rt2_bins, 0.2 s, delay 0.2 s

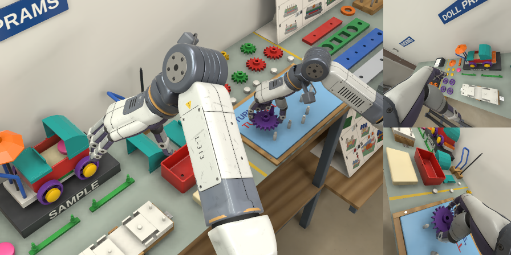R 350 -445 64, 0 0 -100, 100 -2 0, 44, tips 15 6 125, 15 85 126, 6 45 63, -10 43 56, -22 41 51. L 625 -2 420, 0 0 -100, -100 0 0, 96, tips 15 12 123, 21 -106 124, 4 -106 125, -13 -107 122, -28 -104 102. Base. Camera 484 548 1074, 5 -68 -73, -100 -9 1

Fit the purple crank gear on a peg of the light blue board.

0 121 135 128 128 128 130 179 128 128 128 128 128 128 128 128 128 128 128 128 128 128 128 128 128 128 128 128 128 0 128 128 128 128 128 128 128 128 128 128 128 128 128 128 128 128 128 128
